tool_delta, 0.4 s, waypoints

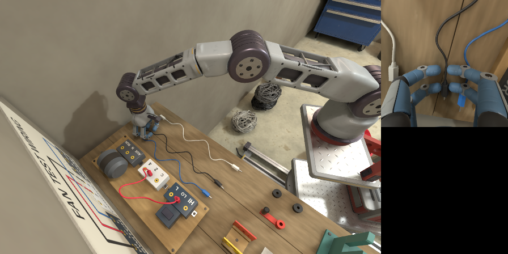R -215 658 468, 3 100 -2, -45 0 -89, 10, tips 19 -13 130, 18 12 131, -18 16 129, -18 -14 129. Base. Camera 655, -4 80 60, 100 5 0

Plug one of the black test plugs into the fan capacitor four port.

R501499505500501500491t500505500i500492500m500501501r500499501 B500500500
